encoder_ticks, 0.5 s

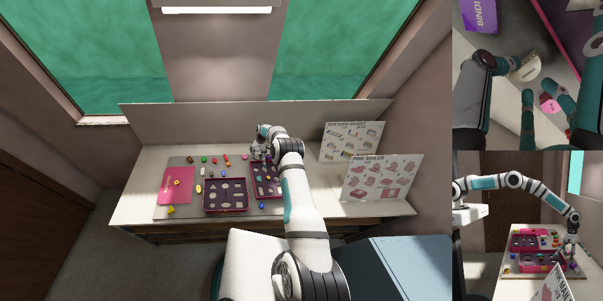R joints -9 73 52 0 55 -95, 753 116 56, -1 0 -100, -25 97 0, 40, tips 0 -28 147, 107 -34 134, 16 23 147, -17 23 147, -112 -36 130. Torso joints 738. Base. Camera 21 203 921, 64 13 -76, 20 -98 0
1941,2879,2642,2051,2674,967,40,0,-28,147,107,-34,134,16,23,147,-17,23,147,-112,-36,130,738,0,0,2048

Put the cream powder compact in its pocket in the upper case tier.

1941,2898,2629,2051,2667,967,41,0,-27,147,111,-36,131,16,22,147,-16,22,147,-112,-36,130,738,0,0,2048
